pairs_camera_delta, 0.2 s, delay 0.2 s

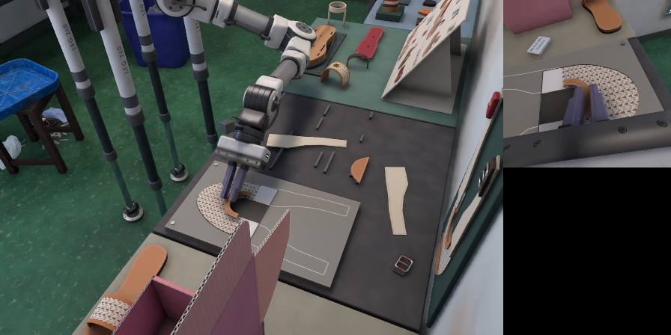R -50 60 902, -31 95 -8, -90 -27 34, 11. Base. Camera 1485, -5 -72 -69

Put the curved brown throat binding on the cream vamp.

position x=+0 y=+6 z=+5 rotation rx=+0.3 ry=-0.2 rz=-0.2 grip=+11 | base forward=+0 left=+0 turn_left=+0.0
